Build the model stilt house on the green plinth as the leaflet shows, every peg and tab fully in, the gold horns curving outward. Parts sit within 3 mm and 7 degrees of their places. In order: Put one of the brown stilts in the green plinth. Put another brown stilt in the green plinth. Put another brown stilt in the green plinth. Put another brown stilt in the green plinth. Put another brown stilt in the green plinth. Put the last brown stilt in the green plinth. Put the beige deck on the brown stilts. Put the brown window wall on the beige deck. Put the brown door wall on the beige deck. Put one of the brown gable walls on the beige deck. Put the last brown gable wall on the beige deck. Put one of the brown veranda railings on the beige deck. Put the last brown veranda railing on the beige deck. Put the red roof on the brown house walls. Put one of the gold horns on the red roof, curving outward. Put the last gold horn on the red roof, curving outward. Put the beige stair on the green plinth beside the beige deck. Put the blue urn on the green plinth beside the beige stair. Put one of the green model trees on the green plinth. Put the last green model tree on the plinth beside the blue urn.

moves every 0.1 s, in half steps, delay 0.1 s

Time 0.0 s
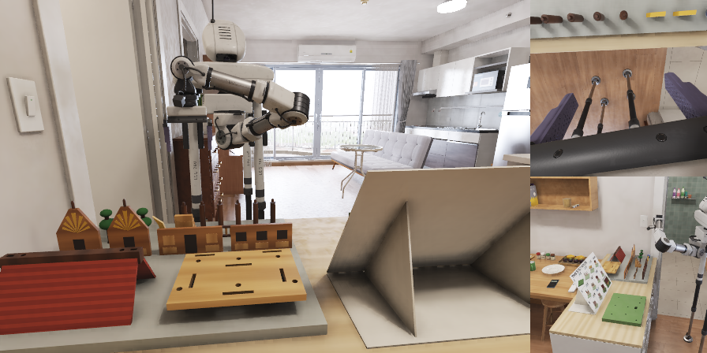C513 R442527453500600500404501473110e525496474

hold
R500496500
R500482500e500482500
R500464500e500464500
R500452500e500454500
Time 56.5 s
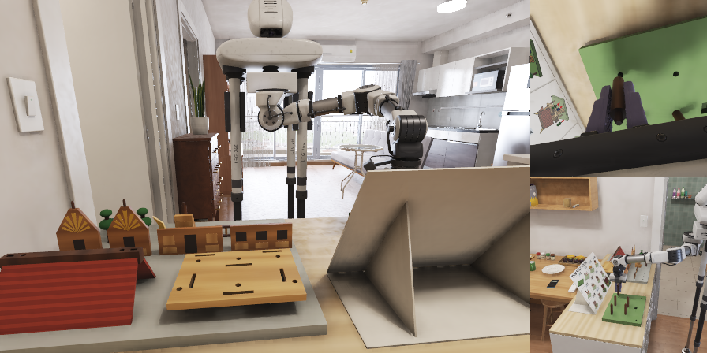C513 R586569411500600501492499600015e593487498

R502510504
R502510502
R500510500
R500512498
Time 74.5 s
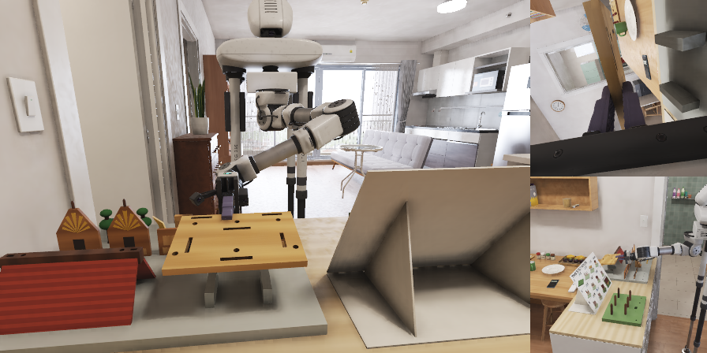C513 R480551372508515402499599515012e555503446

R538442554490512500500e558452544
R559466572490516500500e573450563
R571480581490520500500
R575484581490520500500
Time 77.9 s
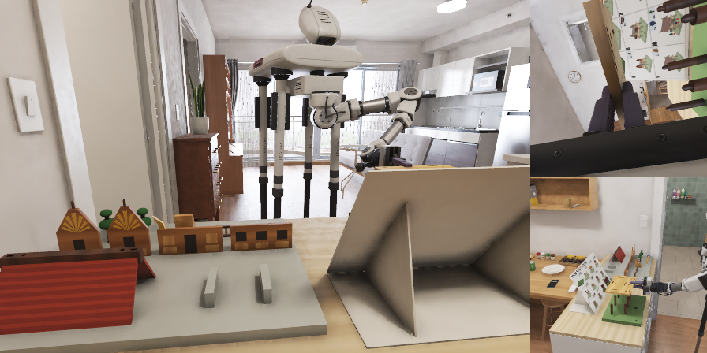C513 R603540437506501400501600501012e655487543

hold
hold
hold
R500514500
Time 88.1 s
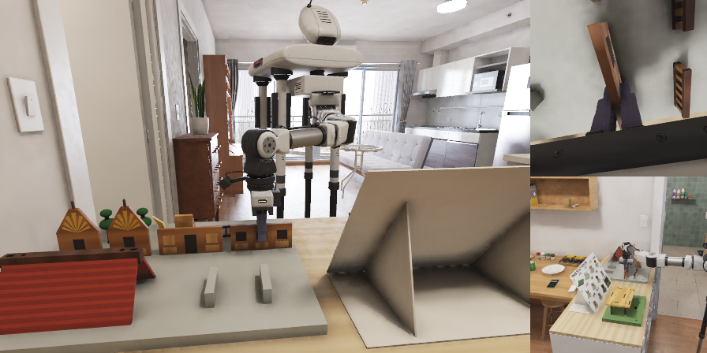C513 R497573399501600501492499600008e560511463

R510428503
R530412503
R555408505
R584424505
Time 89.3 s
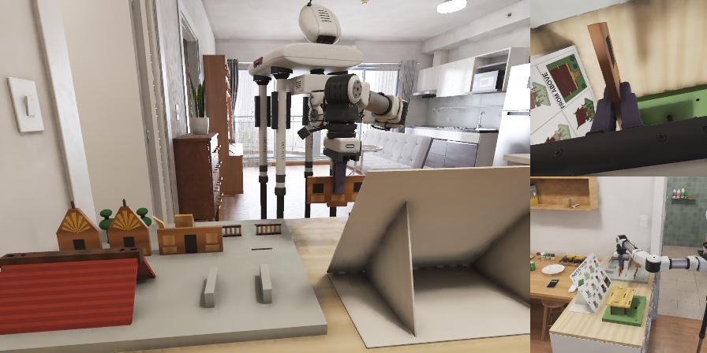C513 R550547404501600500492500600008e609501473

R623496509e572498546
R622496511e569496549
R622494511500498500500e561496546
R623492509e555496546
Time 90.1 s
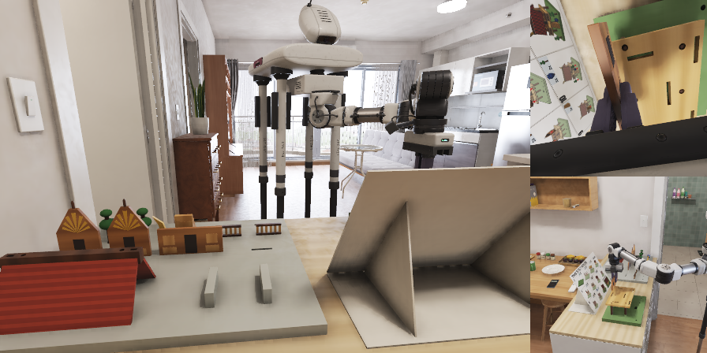C513 R598545407500600500491500600008e631500490

R551522503e515508517
R522520503
hold
R500500500
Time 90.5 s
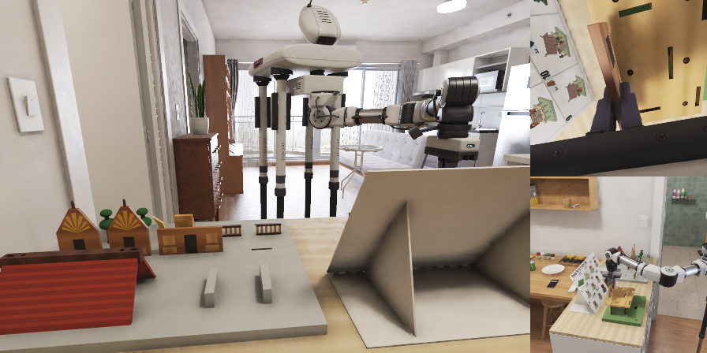C513 R611548408501600501491499600008e635502494

hold
hold
R499504497
R499508497
R499510497
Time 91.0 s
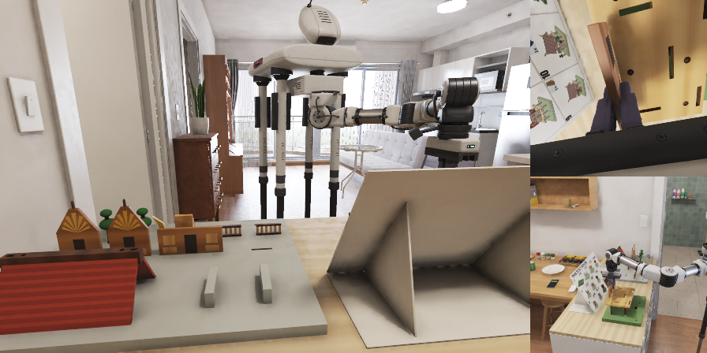C513 R611549408501600501491499600008e635502494

R500510500
R500510500
R500510500
R500510500
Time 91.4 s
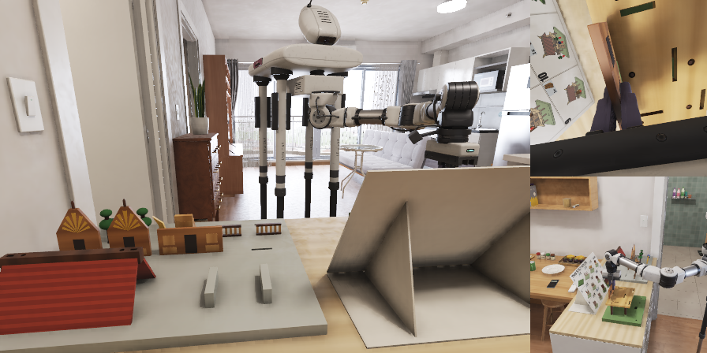C513 R611551408501600501491499600008e635503494

R500512500
R500512500
R500510500500502500500
R500506500
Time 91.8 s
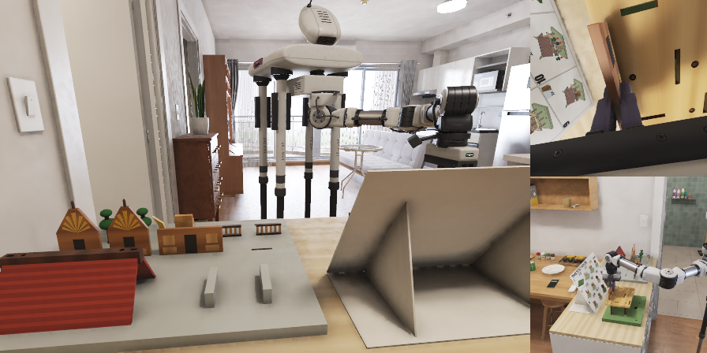C513 R611553408501600501491499600008e635505494

hold
hold
R500502500500500500516
hold
hold
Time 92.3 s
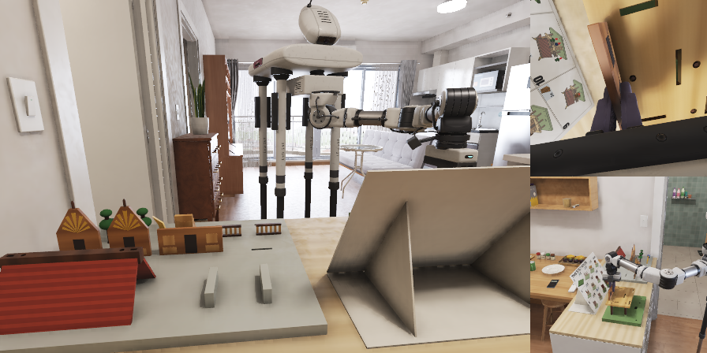C513 R611554408501600501492500600008e635505494

hold
hold
hold
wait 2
R500478500
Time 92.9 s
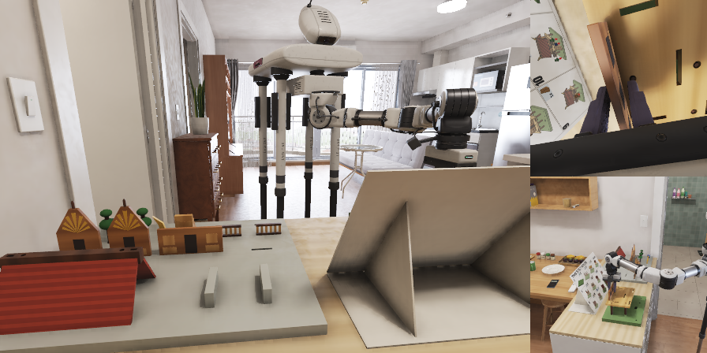C513 R611554408501600501492499600024e635505494

R497454501
R485430508e499462502
R466426515e497460497
R433448527e498476499
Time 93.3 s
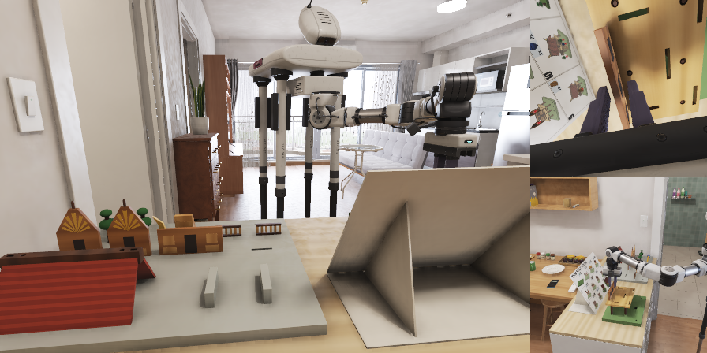C513 R609544409501600500492500600024e635501494

R402480538e498486499
R389500545e495478496
R387500546500500500505e492476493
R387500546e486488485
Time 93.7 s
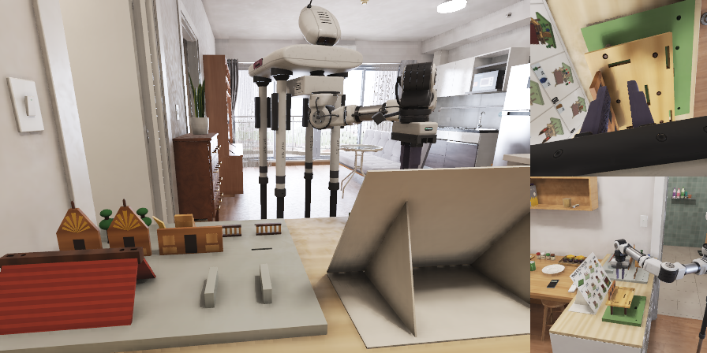C513 R589539417502600500492500600024e634496494

R387502546501500503500e481500479
R388502544e475500473
R387500546e468494469
R387500546e463494465
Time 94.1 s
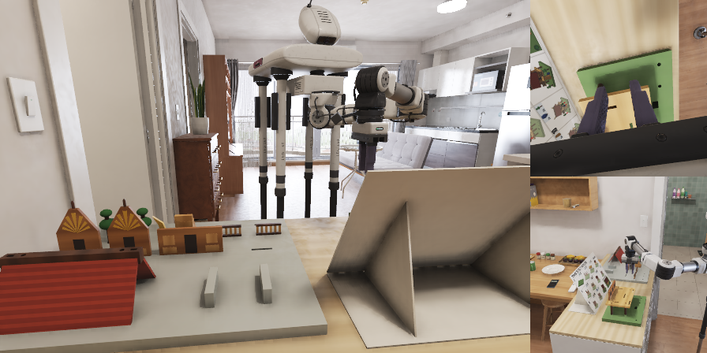C513 R565539427501600500492500600029e630494490

R387500546e456496461
R388502544e450496459
R389508545e447496460
R399528542501500503503
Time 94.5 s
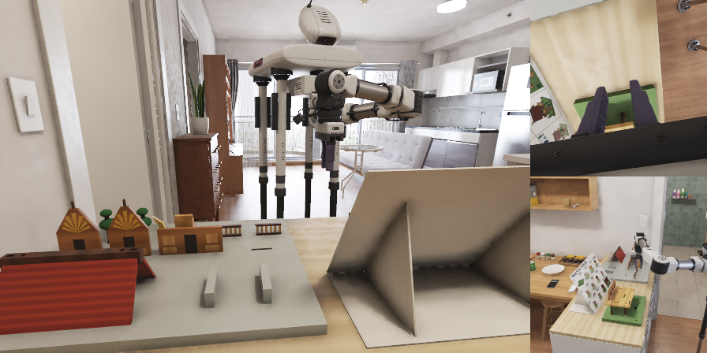C513 R541540437501600500492500600029e621493482

R413550536
R445568523
R472568510
R491544503500500500494
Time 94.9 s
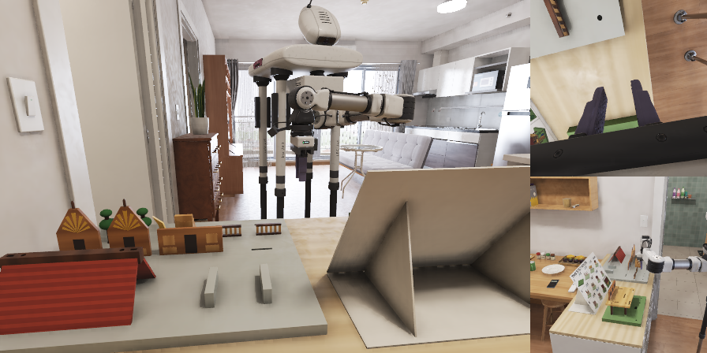C513 R526551444500600501492499600032e611497475

R497516501
hold
R502500501500500500504
hold
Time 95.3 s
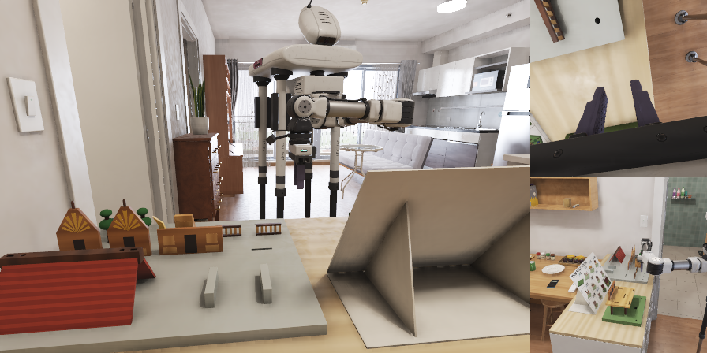C513 R525554444500600501492499600026e610500474

hold
hold
B500498500
B501495500
B503491500
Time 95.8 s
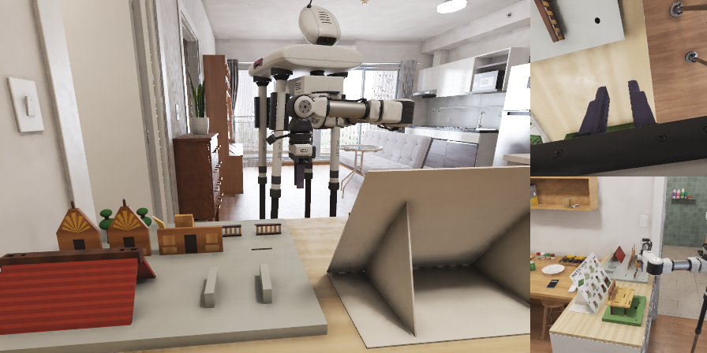C513 R525554444500600501492499600026e610500474

B504486500
B505480500
B507476500
R498500499 B508472501
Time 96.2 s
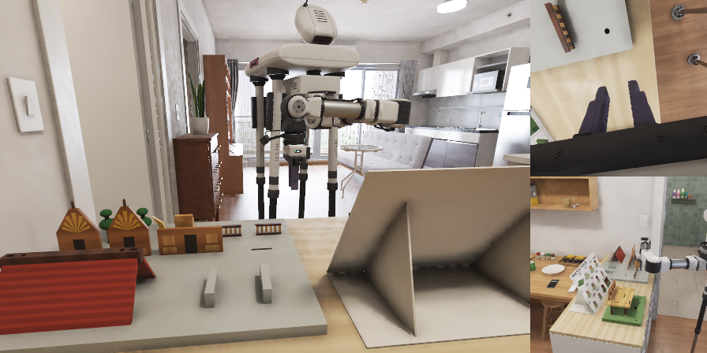C513 R519554440500600501492499600026e605500471

B509468501
B509465501
B510462500
B511459500
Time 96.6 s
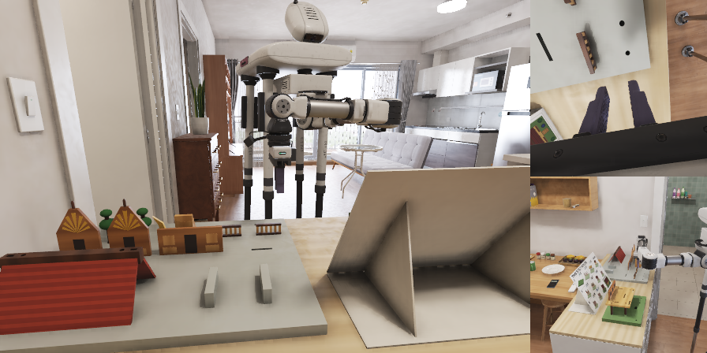C513 R508554431500600501491499600026e594500463

B512458501
B512457501
B512456501
B511456501
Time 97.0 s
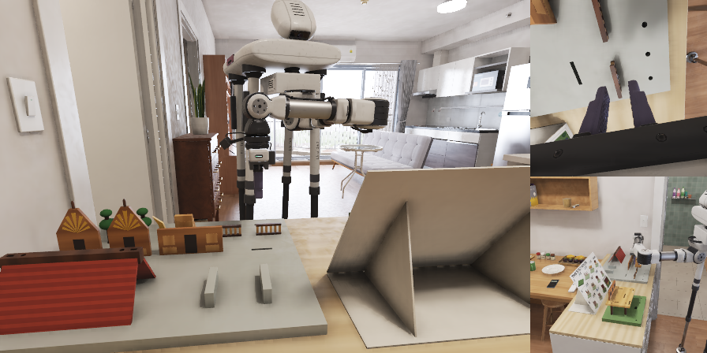C513 R493554420500600501491499600026e580500452

B511456501
B511457500
B511459500
B511462500
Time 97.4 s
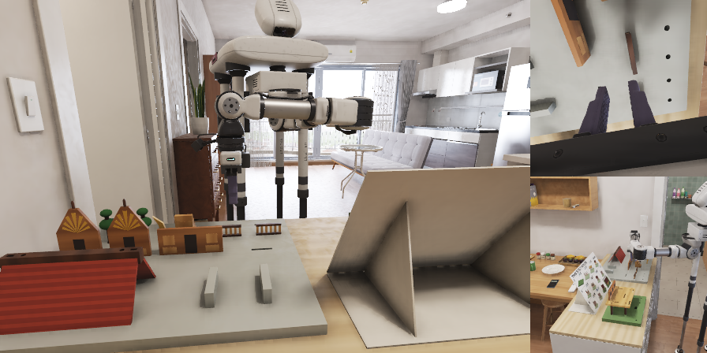C513 R477554409501600501491499600026e564500441

B510465501
B509468501
B508472501
B507476500
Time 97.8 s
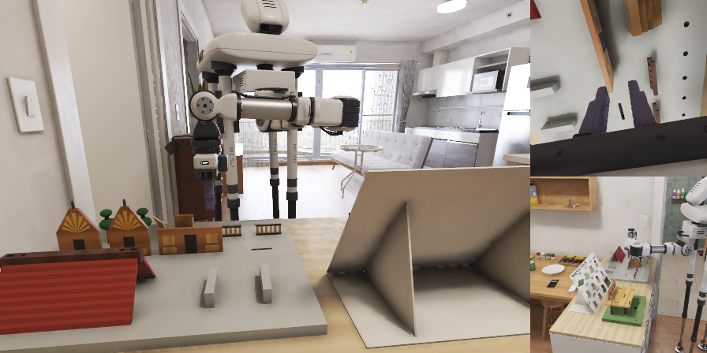C513 R465554400501600501491499600026e551500432

B505480500
B504484500
B503489500
hold
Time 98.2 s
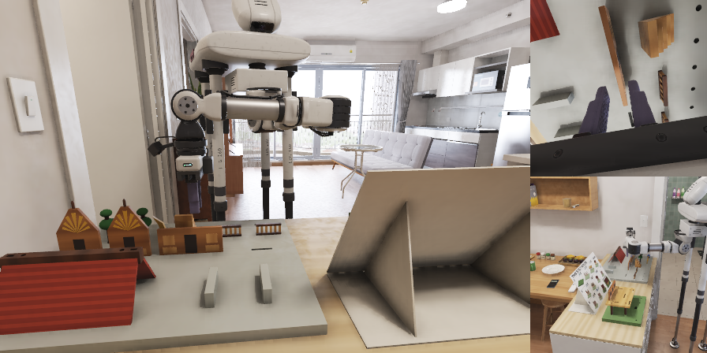C513 R459554396501600501491499600026e544500427

hold
hold
hold
hold
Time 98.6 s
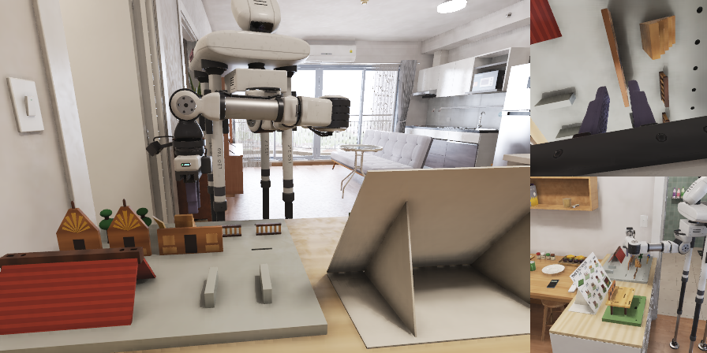C513 R458554395501600501491499600026e543500426

R494512500
R487526500
R483540501
R485548500500502500500
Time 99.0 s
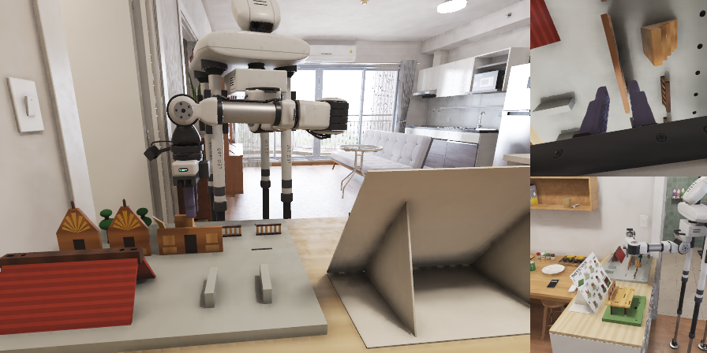C513 R456559395501600501491499600026e541503425

R490532499
R496512499
R500500500
hold
hold
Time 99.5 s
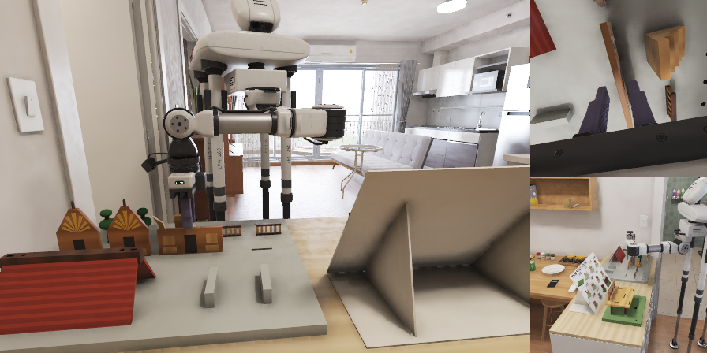C513 R455563395500600501492499600026e540505425

hold
hold
R502500501
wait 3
R497516501
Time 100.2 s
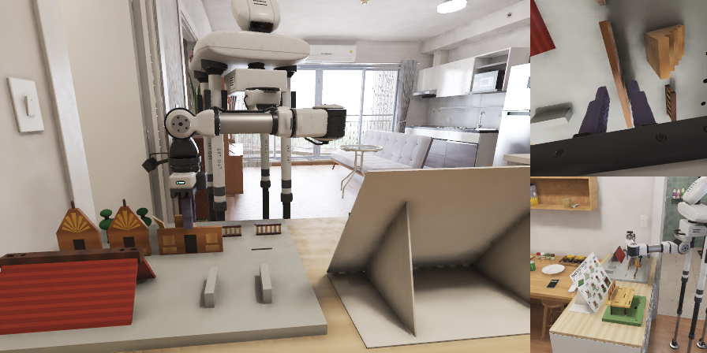C513 R455563395500600501492499600026e540505425

R497534501e498510499
R497546501
R500548500
R500538500
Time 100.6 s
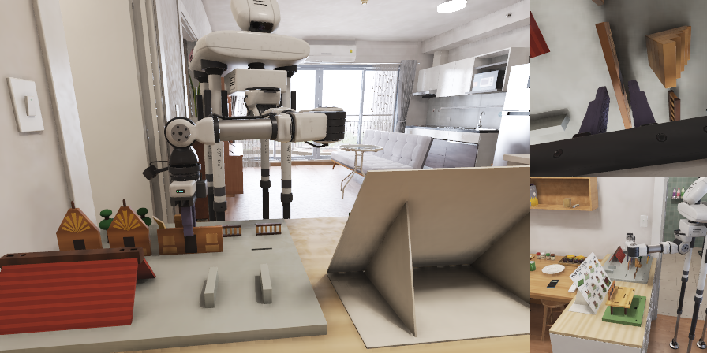C513 R455569396501600501492499600026e540507425

R501524498
R500512500
hold
hold
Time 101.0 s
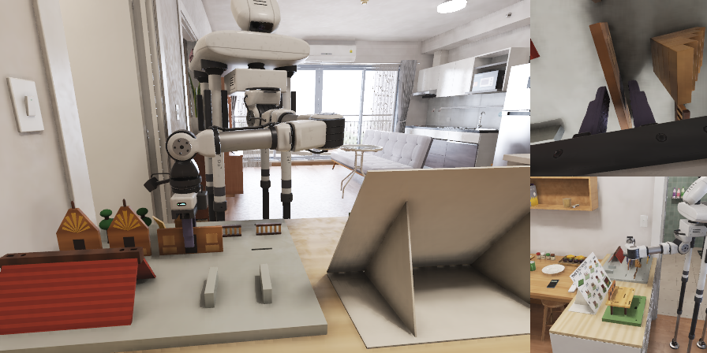C513 R455575396500600501492499600026e540511425

R500500500498500499474
hold
hold
hold
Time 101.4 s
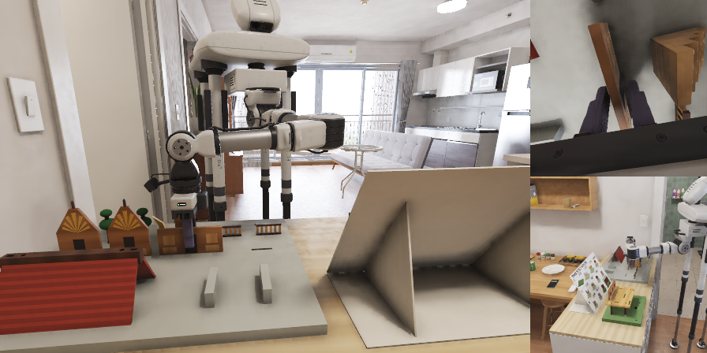C513 R455575396501600500492500600011e540511425

hold
hold
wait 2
R500484500
R502464501
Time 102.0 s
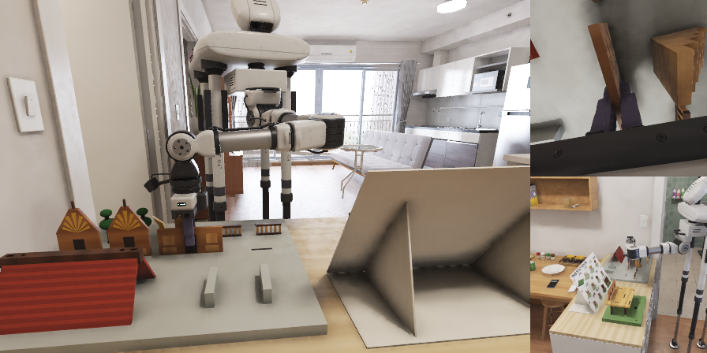C513 R455575396501600500492500600008e540511425

R512448502
R525442506e524468512
R559452513e550468529
R592466521e578478550
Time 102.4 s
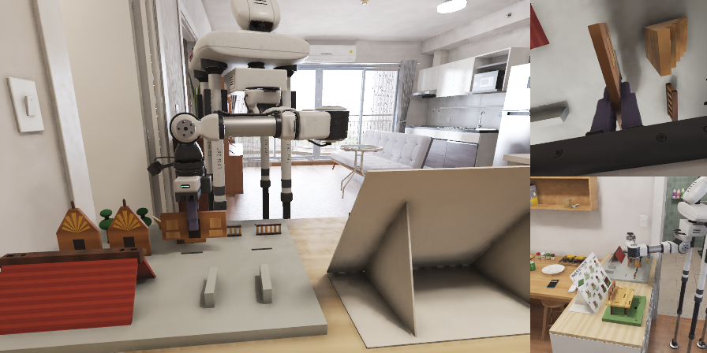C513 R461563397501600500492500600008e546504428

R613476526e594492568
R618478525e592492578
R620482526503498499500
R619484528e578490590
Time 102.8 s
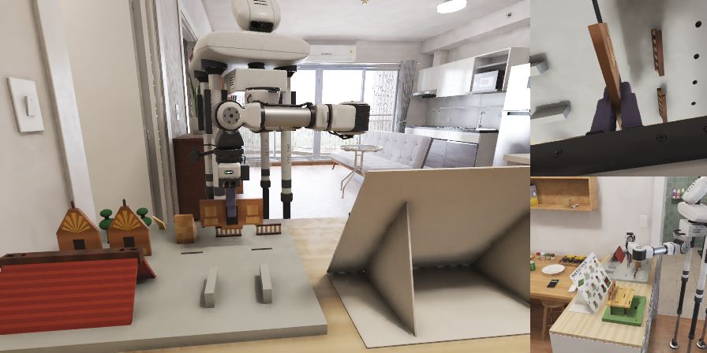C513 R485559402500600500491500600008e565503444

R619482528e574492597
R620482526e566494601
R618482525
R618482525e548492604
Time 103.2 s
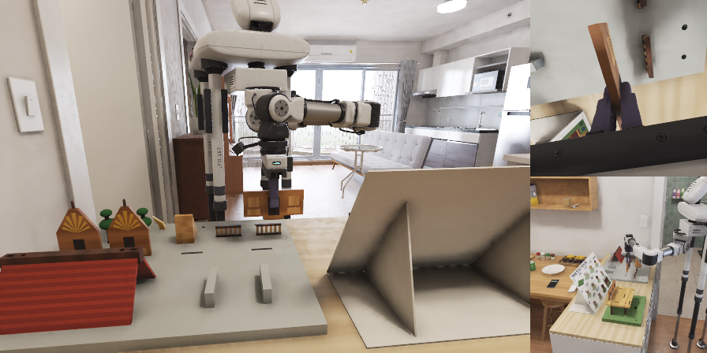C513 R511555408500600501491499600008e580502465

R618482525e539492601
R620482526e531492600
R619480528e524496596
R617482527e519500592
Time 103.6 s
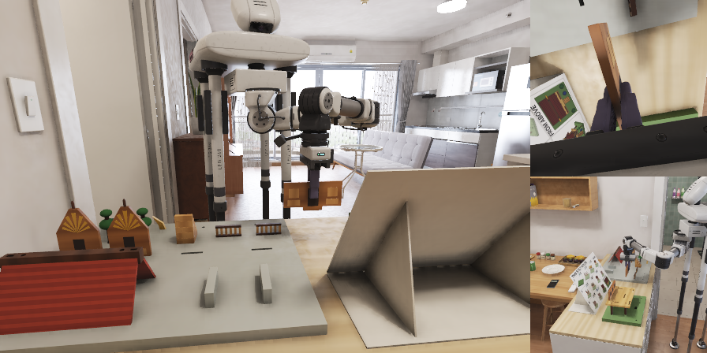C513 R536551413500600501491499600008e587501487

R618482525e510496579
R618484525e507498576
R620482526e503496568
R619482528e500496559
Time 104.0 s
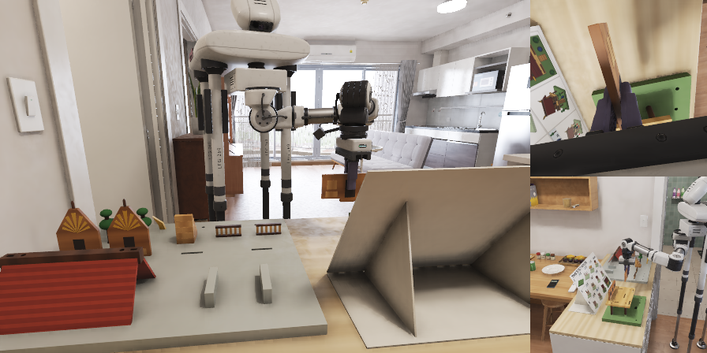C513 R561548418500600501491499600008e589500503

R617480527e498490552
R617480527e497492541
R618480525e497494535
R618484525e497492522
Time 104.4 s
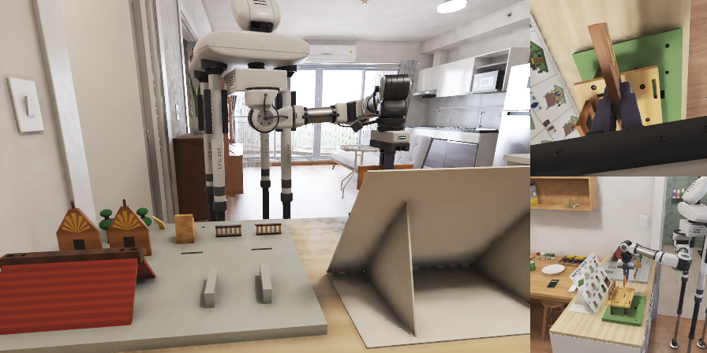C513 R583544423500600501491499600008e588499511

R612490524e498490514
R601500524e499500508
R570520516e501512504
R535538507e501516504
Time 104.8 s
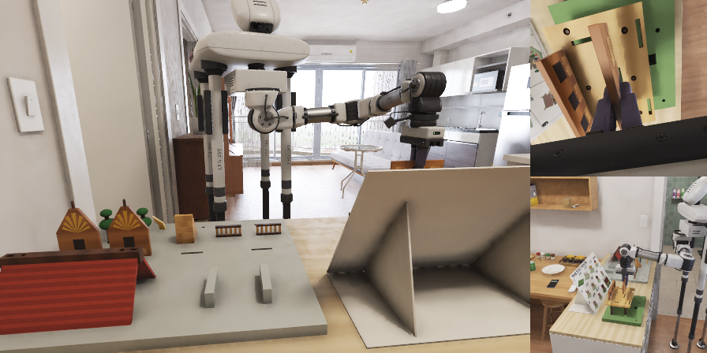C513 R606543428500600501491499600008e588498515

R510532501
hold
hold
hold
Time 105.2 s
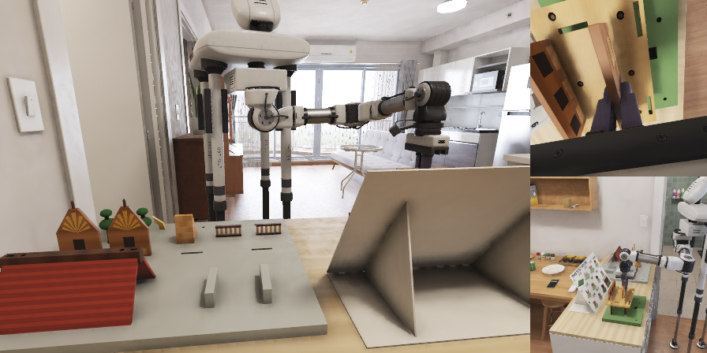C513 R608548429501600501491499600008e588501516

hold
R501504498
R503508497
R503512497
R501510498
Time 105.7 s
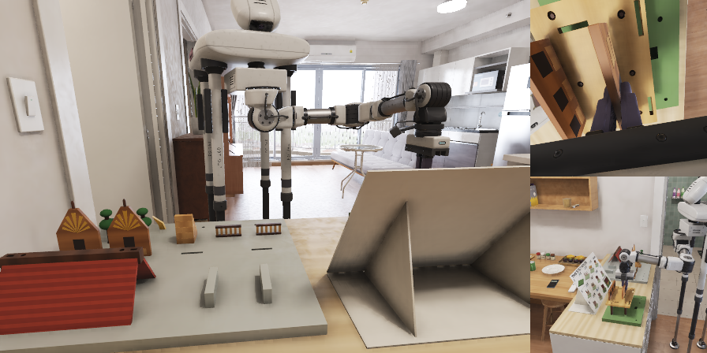C513 R609549429500600501491499600008e588501516

R501508498
R500510500
R500512500
R500512500
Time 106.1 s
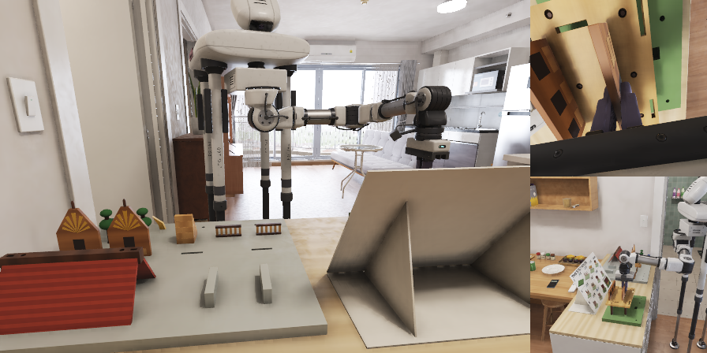C513 R609551428500600501491499600008e588503515

R500510500
R500510500499502502500
R500510500
hold
